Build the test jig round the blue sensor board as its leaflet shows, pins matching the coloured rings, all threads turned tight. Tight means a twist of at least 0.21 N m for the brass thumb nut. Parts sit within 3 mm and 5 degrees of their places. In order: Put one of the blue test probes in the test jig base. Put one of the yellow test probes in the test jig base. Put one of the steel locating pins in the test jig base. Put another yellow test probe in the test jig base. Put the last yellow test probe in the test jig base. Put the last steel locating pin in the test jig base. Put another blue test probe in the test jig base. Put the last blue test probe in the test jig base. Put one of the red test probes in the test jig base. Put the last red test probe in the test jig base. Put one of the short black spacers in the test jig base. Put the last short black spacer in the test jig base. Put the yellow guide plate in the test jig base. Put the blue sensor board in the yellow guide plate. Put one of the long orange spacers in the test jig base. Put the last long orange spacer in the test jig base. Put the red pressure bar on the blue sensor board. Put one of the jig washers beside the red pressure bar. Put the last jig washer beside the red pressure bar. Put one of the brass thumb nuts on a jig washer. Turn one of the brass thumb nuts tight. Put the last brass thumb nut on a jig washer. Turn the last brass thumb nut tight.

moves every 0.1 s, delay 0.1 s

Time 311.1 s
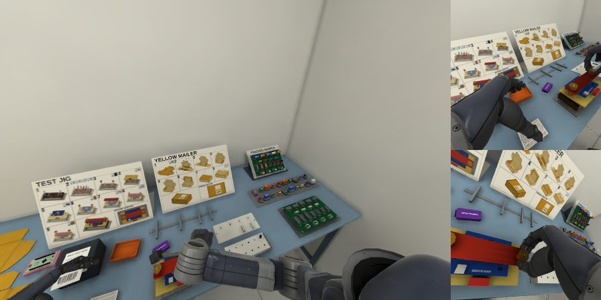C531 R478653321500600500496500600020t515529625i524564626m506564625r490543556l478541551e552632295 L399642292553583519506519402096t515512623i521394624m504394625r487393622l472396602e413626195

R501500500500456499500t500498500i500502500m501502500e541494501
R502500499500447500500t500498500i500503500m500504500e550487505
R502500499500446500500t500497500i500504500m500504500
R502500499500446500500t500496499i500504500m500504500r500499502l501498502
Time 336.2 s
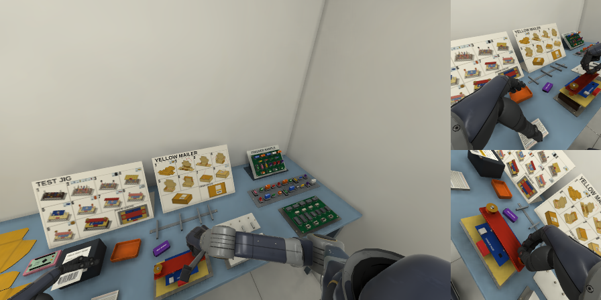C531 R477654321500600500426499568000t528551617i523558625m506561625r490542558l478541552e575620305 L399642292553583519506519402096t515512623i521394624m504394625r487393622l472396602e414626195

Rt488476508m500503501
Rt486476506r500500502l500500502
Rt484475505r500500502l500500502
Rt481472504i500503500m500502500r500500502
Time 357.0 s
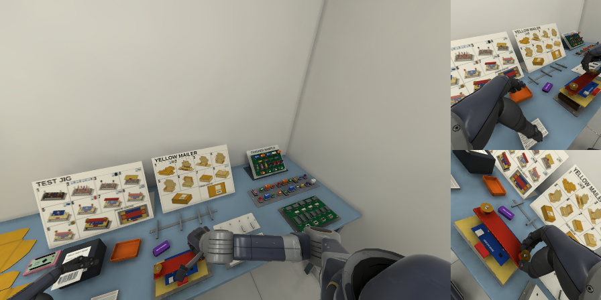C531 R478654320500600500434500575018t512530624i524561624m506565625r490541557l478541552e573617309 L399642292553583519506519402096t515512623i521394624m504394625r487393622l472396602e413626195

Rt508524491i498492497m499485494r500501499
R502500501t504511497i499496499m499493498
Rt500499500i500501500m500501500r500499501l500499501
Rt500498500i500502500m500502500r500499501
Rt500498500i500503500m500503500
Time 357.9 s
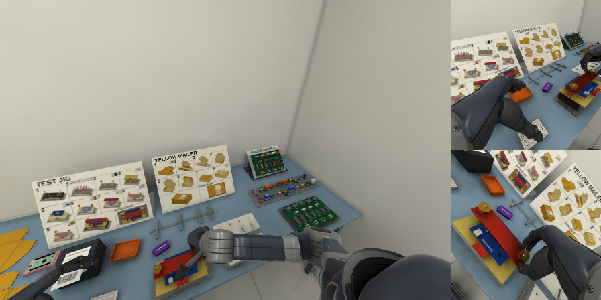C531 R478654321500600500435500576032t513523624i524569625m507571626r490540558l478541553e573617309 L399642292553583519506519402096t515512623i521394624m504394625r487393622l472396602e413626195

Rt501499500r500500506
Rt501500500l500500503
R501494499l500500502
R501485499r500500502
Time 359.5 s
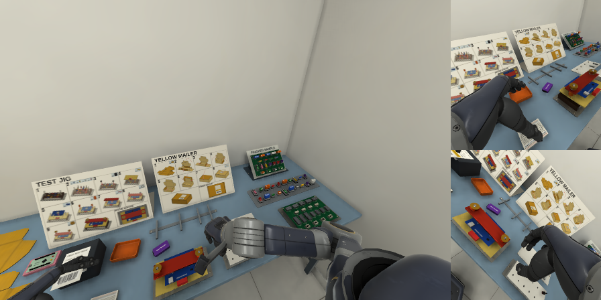C531 R495633317501600500441501581036t515521624i524572625m507572626r490540566l479539559e583612308 L399642292553583519506519402096t515512623i521394624m504394625r487393622l472396602e413626195

hold
hold
R500500500
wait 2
R501500499
hold
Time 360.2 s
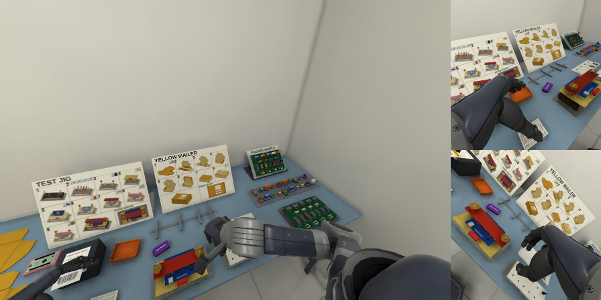C531 R495633317501600500441501581036t515521624i524572625m507572626r490540566l479539559e582612308 L399642292553583519506519402096t515512623i521394624m504394625r487393622l472396602e413626195

hold
hold
hold
hold
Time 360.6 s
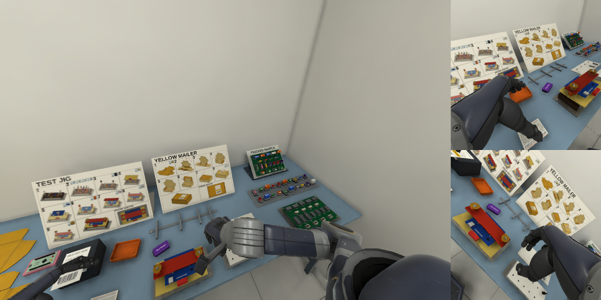C531 R495633317501600500441501581036t515521624i524572625m507572626r490540566l479539559e582612308 L399642292553583519506519402096t515512623i521394624m504394625r487393622l472396602e413626195

hold
hold
hold
hold
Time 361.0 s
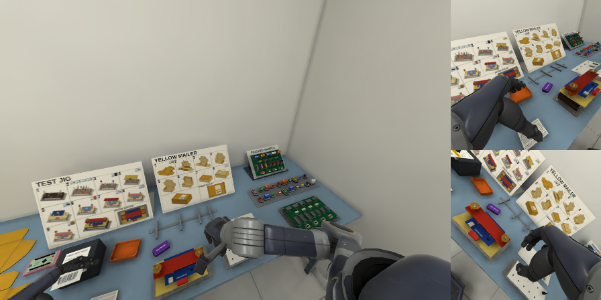C531 R495633317501600500441501581036t515521624i524572625m507572626r490540566l479539559e582612308 L399642292553583519506519402096t515512623i521394624m504394625r487393622l472396602e413626195

done
